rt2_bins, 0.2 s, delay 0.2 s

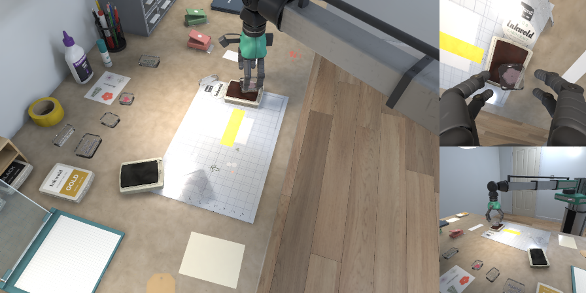R 1012 244 73, -1 0 -100, 94 -34 0, 73, tips 18 -45 147, 18 44 146, -18 44 146, -18 -44 146. Camera 416 642 714, 52 -26 -82, -45 -89 0

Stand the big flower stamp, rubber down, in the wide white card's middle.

0 128 128 121 128 128 128 107 128 128 128 128 128 128 128 128 128 128 128 128
